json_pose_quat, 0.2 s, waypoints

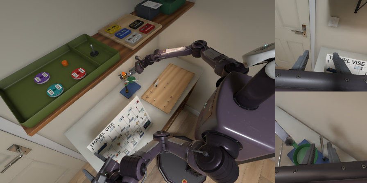R 734 -253 157, 66 44 -61, 56 -83 0, 29. L 483 438 377, 94 -1 -35, -1 -100 -1, 60. Base. Camera 254 392 988, 32 -49 -81, -87 -49 -5
{"right": {"position": [0.734, -0.253, 0.157], "rotation": [0.129, -0.860, -0.260, -0.420], "gripper": 0.029}, "left": {"position": [0.483, 0.438, 0.377], "rotation": [0.000, -0.823, 0.005, -0.569], "gripper": 0.060}, "base": [0.000, 0.000, 0.000]}

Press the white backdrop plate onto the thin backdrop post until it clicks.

{"right": {"position": [0.719, -0.264, 0.174], "rotation": [0.125, -0.859, -0.259, -0.422], "gripper": 0.032}, "left": {"position": [0.483, 0.439, 0.377]}}
